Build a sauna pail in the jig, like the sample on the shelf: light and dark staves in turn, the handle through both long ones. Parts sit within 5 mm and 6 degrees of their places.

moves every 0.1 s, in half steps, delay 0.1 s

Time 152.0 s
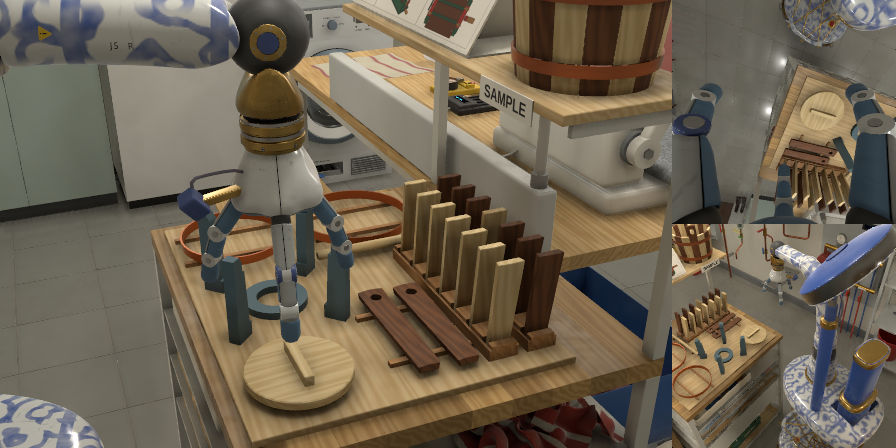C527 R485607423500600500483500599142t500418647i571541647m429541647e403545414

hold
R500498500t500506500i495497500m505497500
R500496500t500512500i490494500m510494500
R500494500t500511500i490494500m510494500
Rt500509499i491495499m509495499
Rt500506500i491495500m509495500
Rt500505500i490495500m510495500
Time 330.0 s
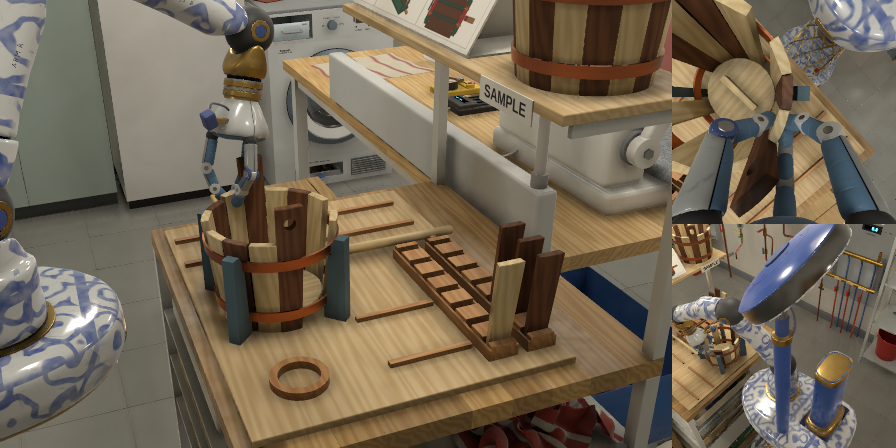C527 R456633532487594468438518576006t500481646i508503645m497504644e402538514

R500504500t499517491
Rt499517491
Rt499517492i488489492
Rt499517491
Rt499513494i491492494m510492493
Rt500505498i497497498m503497498
Rt500499500i501500500m499500500
Rt500499500i501500500m499500500
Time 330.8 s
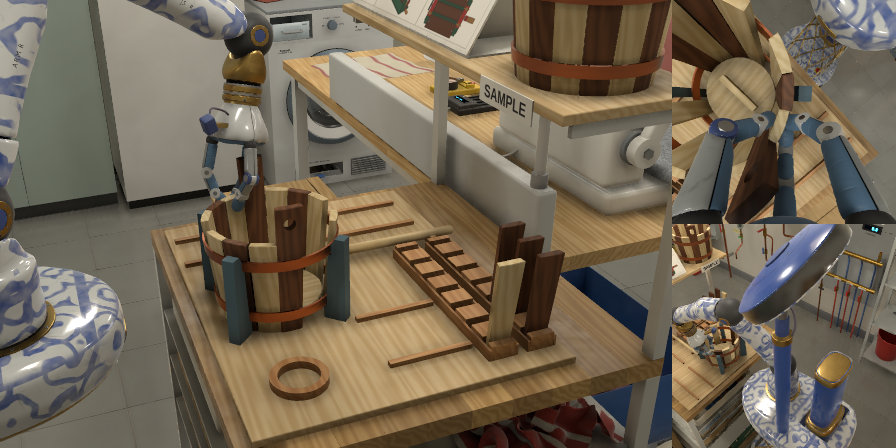C527 R456633532487594468438518576007t500481647i508503646m496505644e402538514

Rt500499500i501501500m498501500
Rt500498499i502501499
Rt500495499i507504499m493504500
Rt500491500i513508500m485507501
Rt500494500i511507501m486506502
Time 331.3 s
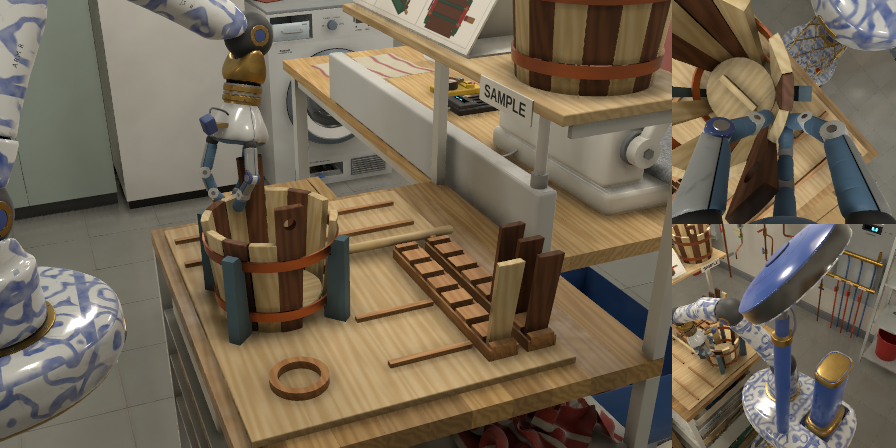C527 R456634532487594468438518576017t500476646i513506645m492508644e402538514

Rt500499500
R500498500t500503500i502502501
R501486502t500504501m498500501
R500470504500502500500
R496458509502510499500t500501500
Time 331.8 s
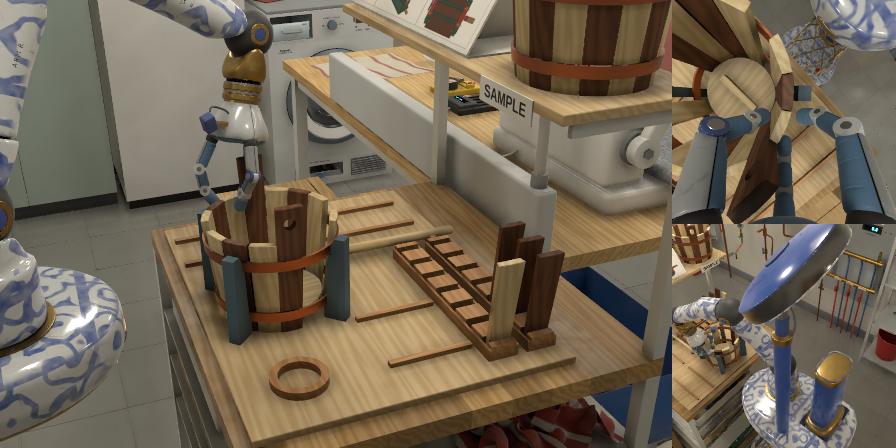C527 R456631533487594468438518577034t500474647i522512647m479512646e402537513

R494450513506522499500e488490486
R493442516511540499500e489488481
R498434520515554498500e492488474
R513440515515560498500
R531452505514562497500
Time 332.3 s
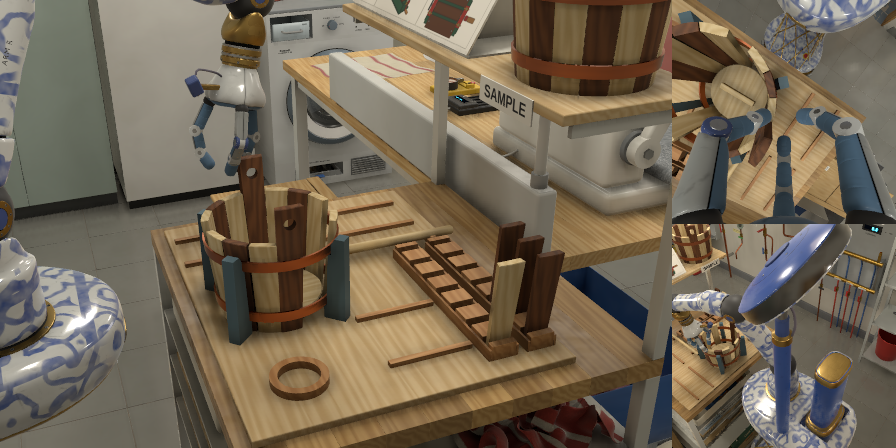C527 R455616537480596482468511594034t500475646i522512647m479512647e400535507

R552470491512568498500
R569486476511574499500
R586502465511582499500
R596512454512588500500
R598518451510588501500e553524509
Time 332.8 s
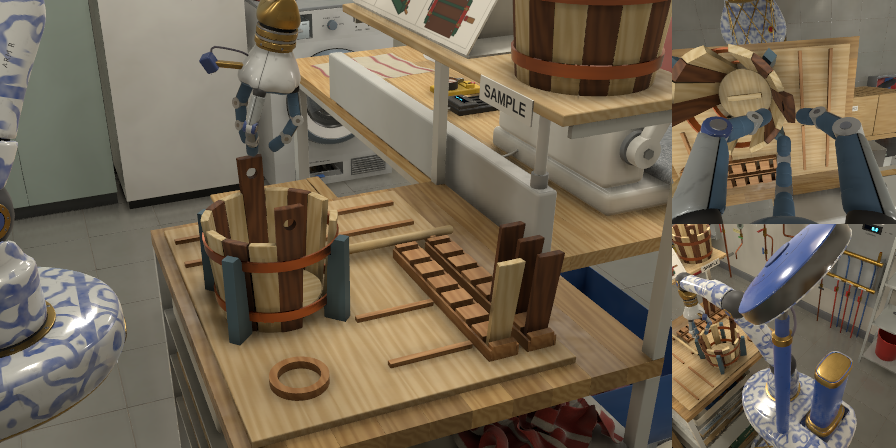C527 R473611533479597509539500592034t500475646i522512647m479512647e409537507

R602522449510590501500e555528508
R602524449512590500500e556528500
R599526448513588502500e555530496
R602526449513590502500e554532494
R602526449511590503500e552532493
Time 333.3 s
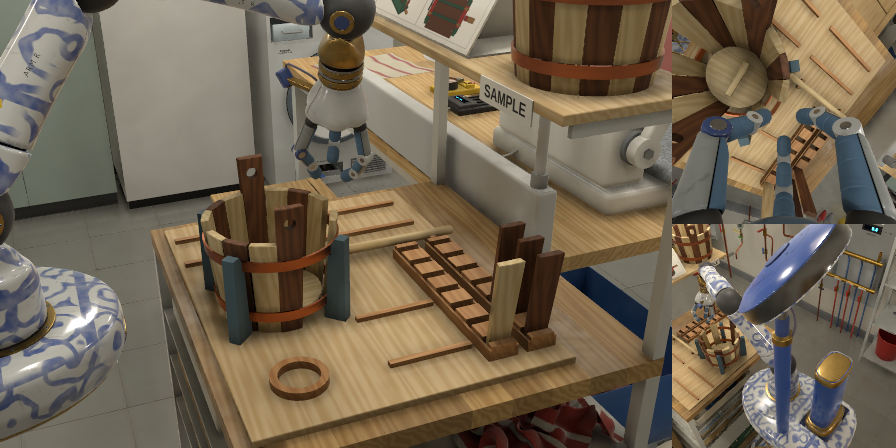C527 R501617520495595531595496530034t500475646i521512647m479512647e426546507

R600524450511590503500e549532493
R600524450513590502500e546536492
R598524451514588501500e543538494
R599526452514590501500e542542497
R594526455514588501500
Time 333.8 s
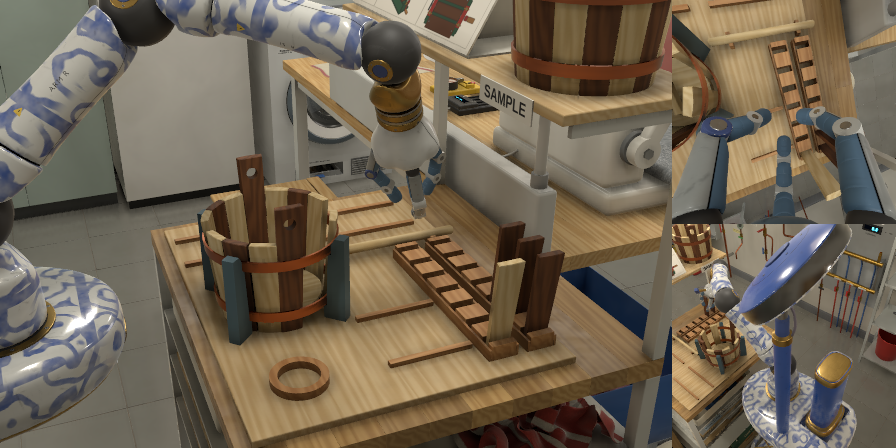C527 R529624506521591535585501447034t500475646i521512647m479512647e440557505

R583524464514580501500
R567518476512564500500
R555516487507548500500
R548518503503528498500
R544520512501512497500
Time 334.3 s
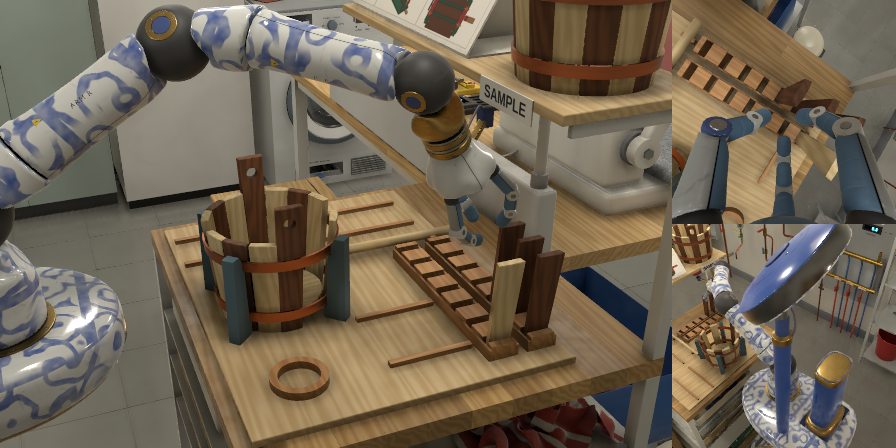C527 R550629499538589526539510408034t500475646i521512647m479512647e448568504

R535516512
R524512509
R513506506
R509504504
R505502501
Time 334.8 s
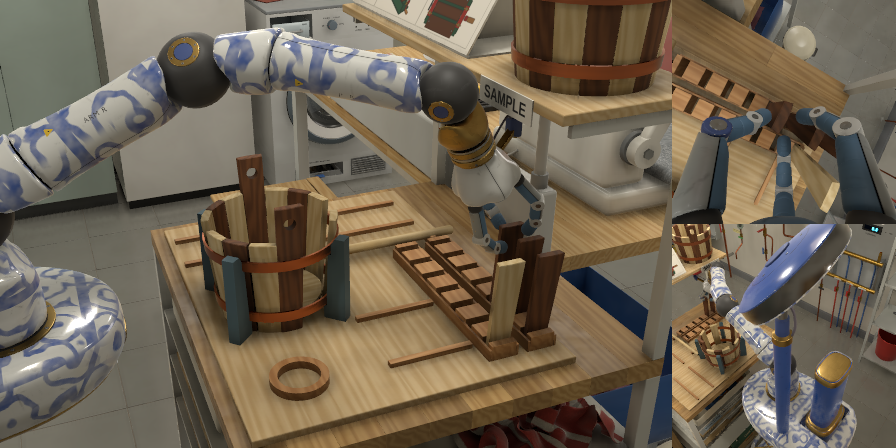C527 R557633501540588525536510407034t500475646i521512647m479512647e453574501

R503502501
hold
hold
R500498500
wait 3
Rt500505500i496498500m504498500
hold
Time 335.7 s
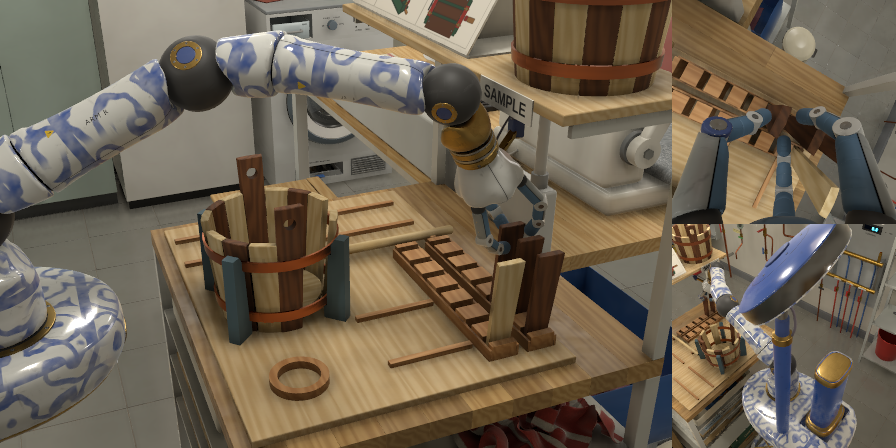C527 R558633501540588525536510407033t500475646i521512647m479512647e453574501

Rt500505500i495498500m505497500
Rt500505500i495498500m505497500
Rt500505500i496497500m505497500
Rt500499500i496497500m505497500
Ri496497500m505497500
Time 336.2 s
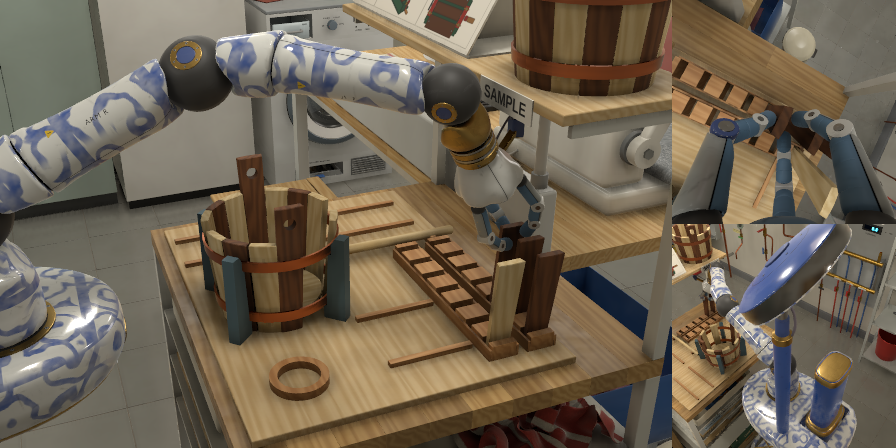C527 R558633502540588525536510407019t500482647i515509647m486508647e453574501

Ri495497500m505497500
Ri495497500m505497500
Ri495497500m505497500
Ri495497500m505497500
Rt500502499i498499499m502499499
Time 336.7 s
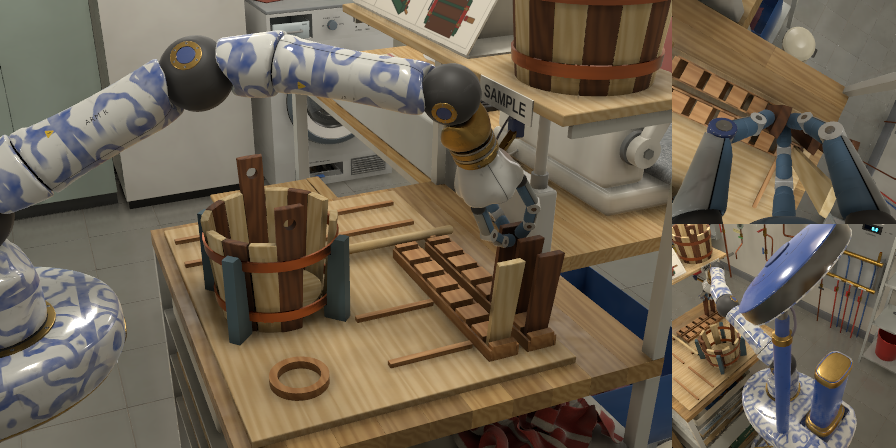C527 R558633501540588525536510407011t500479647i509505647m492504647e453574501

Rt500508497i492495495m508495495
Rt500514494i485491489m515491489
Rt500518492i481489486m519488485
hold
R499492498502500499500i481489486
R498478497501500497500
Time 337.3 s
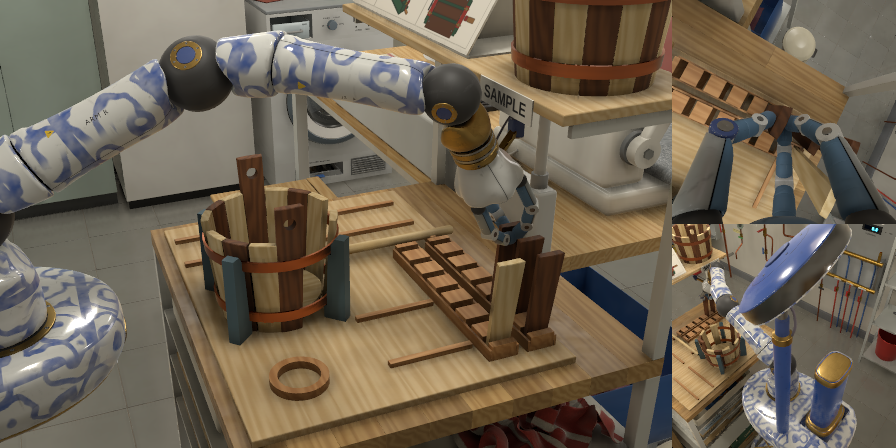C527 R558633501540588525536510407006t500481646i506504646m495503646e453574501

R492468498501500495500e487482510
R483466507501500495500m519489486
R473470513500496493500
R459482509496486493500
R440486504493474492500
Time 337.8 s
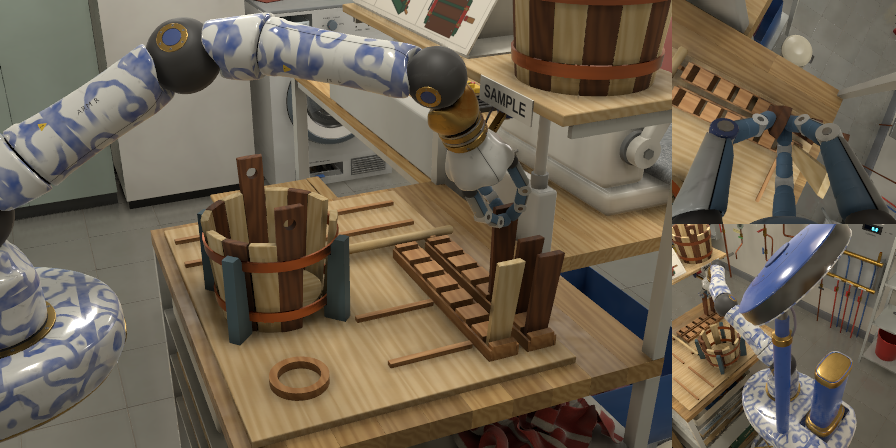C527 R553626503544585527540509409005t500481646i506504646m495504646e445565506

R424480495491464492500
R412460488491458496500
R407438486493454504500e453442478
R409422485494452510500e462452473
R411412486496452514500e470460469
